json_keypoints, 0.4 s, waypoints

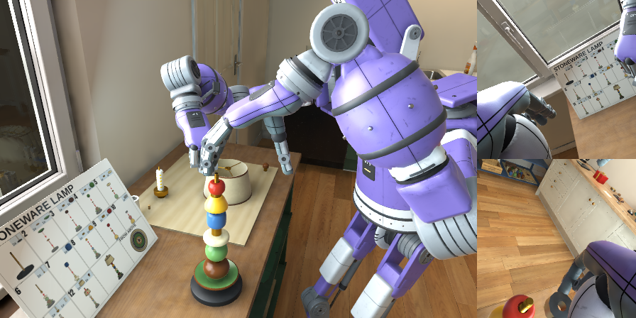R 507 7 358, 0 0 -100, -8 100 0, 16, tips 16 25 107, 17 67 108, 7 44 64, -10 42 57. L 493 229 482, 0 0 -100, -91 42 0, 96, tips 15 12 123, 21 -106 124, 4 -106 125, -13 -107 122. Base. Camera 675 669 722, -31 -84 -44, -94 34 3
{"right": {"points": [507.9, 7.8, 477.9, 508.8, -10.5, 358.0, 506.1, 25.0, 357.8], "thumb": [16.4, 25.2, 107.0], "index": [17.3, 67.4, 107.7], "middle": [6.5, 44.1, 64.4], "ring": [-10.0, 42.2, 57.5]}, "left": {"points": [492.6, 229.7, 601.6, 440.4, 253.8, 481.4, 545.7, 205.1, 481.9], "thumb": [15.1, 12.0, 123.1], "index": [21.1, -105.7, 124.2], "middle": [4.0, -106.2, 125.3], "ring": [-12.5, -106.9, 121.5]}, "base": [0.0, 0.0, 0.000]}

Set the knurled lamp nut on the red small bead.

{"right": {"points": [481.8, 5.5, 470.8, 481.3, -5.6, 350.9, 479.7, 15.1, 350.8], "thumb": [16.1, 27.7, 106.2], "index": [18.1, 62.7, 105.7], "middle": [6.5, 44.1, 64.3], "ring": [-9.9, 41.4, 58.1]}, "left": {"points": [492.6, 229.9, 601.7, 440.4, 253.9, 481.5, 545.7, 205.2, 482.0]}}
